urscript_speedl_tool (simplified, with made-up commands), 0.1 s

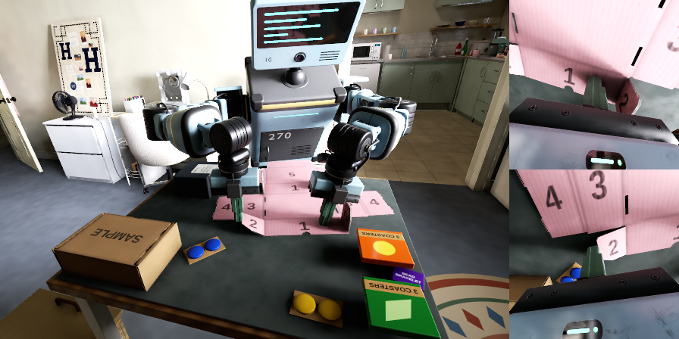R -62 373 523, -1 100 0, 100 1 -2, 0. L 149 395 516, -20 98 1, 98 20 -3, 0. Base. Camera 419, -3 43 90, 100 6 0

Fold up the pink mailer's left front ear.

right: speedl(in_tool([-0.003, 0.062, -0.040, -0.07, 0.01, -0.01]), a=5)
right: rq_move(255)
left: speedl(in_tool([0.000, 0.000, 0.000, 0.00, 0.00, 0.00]), a=5)
left: rq_move(255)
set_base([0.000, 0.000, 0.00])
